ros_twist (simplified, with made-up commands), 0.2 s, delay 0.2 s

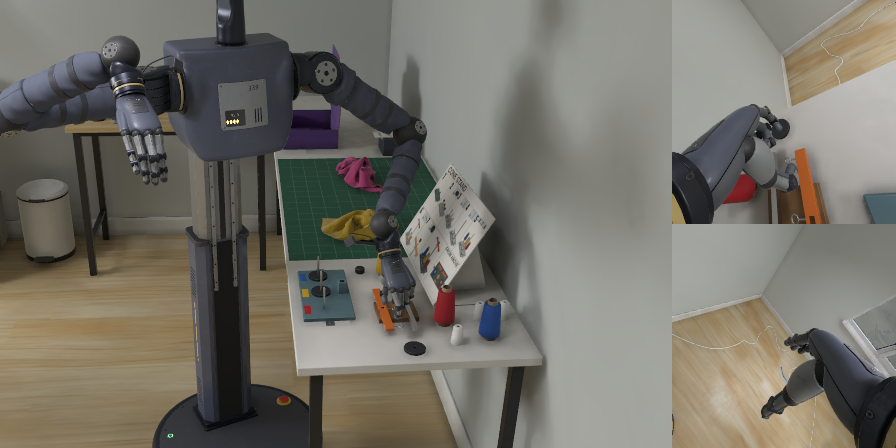R 439 -321 1359, 0 0 -100, 100 0 0, 96, tips 15 -12 123, 21 106 124, 4 106 125, -13 107 122, -28 104 102. L 400 277 855, -1 0 -100, -99 13 1, 38, tips 15 -10 114, 15 -83 115, 6 -44 74, -10 -40 66, -21 -39 60. Base. Camera 1841 -687 1903, -79 44 -42, 47 88 2

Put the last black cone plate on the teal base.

right_twist: {linear: {x: 0.000, y: 0.000, z: 0.000}, angular: {x: 0.00, y: 0.00, z: 0.00}}
right_gripper: {position: 0.096}
right_thumb: {thumb_x: 0.000, thumb_y: 0.000, thumb_z: 0.000}
right_index: {index_x: 0.000, index_y: 0.000, index_z: 0.000}
right_middle: {middle_x: 0.000, middle_y: 0.000, middle_z: 0.000}
right_ring: {ring_x: 0.000, ring_y: 0.000, ring_z: 0.000}
right_little: {little_x: 0.000, little_y: 0.000, little_z: 0.000}
left_twist: {linear: {x: 0.148, y: 0.038, z: -0.055}, angular: {x: 0.00, y: 0.02, z: 0.39}}
left_gripper: {position: 0.038}
left_thumb: {thumb_x: 0.000, thumb_y: 0.000, thumb_z: 0.000}
left_index: {index_x: 0.000, index_y: 0.000, index_z: 0.000}
left_middle: {middle_x: 0.000, middle_y: 0.000, middle_z: 0.000}
left_ring: {ring_x: 0.000, ring_y: 0.000, ring_z: 0.000}
left_little: {little_x: 0.000, little_y: 0.000, little_z: 0.000}
cmd_vel: {linear: {x: 0.000, y: 0.000}, angular: {z: 0.00}}
